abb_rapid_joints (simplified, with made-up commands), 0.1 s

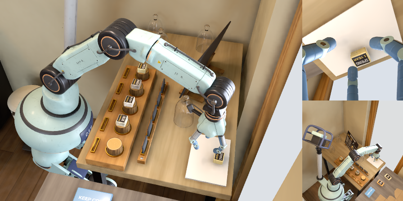R joints 15 30 67 3 73 -46, 556 -147 78, -2 1 -100, 86 51 -1, 57, tips 0 -36 147, 32 18 147, -31 18 146. Torso joints 149. Base. Camera 524 -864 1013, -16 67 -72, 97 23 0
MoveAbsJ [15.1,30.3,66.7,3.2,73.2,-46.1], v10, fine, tool0;
g_MoveTo 57.1;
Set_thumb [0.0,-36.3,146.5];
Set_index [32.0,18.5,146.9];
Set_middle [-31.3,18.3,146.5];
Set_torso [148.6];
Set_base [0.0,0.0,0.0];

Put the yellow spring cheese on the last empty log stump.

MoveAbsJ [14.6,37.1,56.1,3.1,75.8,-42.1], v500, fine, tool0;
Set_thumb [0.0,-36.2,146.5];
Set_index [32.8,18.9,146.9];
Set_middle [-30.7,17.7,146.3];
Set_base [-0.1,-0.1,0.0];
